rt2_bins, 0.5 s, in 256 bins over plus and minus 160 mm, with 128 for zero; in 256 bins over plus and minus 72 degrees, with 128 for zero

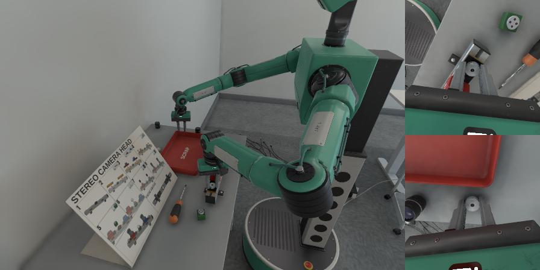R 736 -98 17, 1 -1 -100, 97 26 0, 24. L 444 374 83, 0 0 -100, 91 41 0, 24. Base. Camera 313 1031 744, 21 -82 -54, -97 -25 -1

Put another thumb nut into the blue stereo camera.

0 127 128 147 128 128 129 254 128 128 127 128 128 87 255 128 128 128
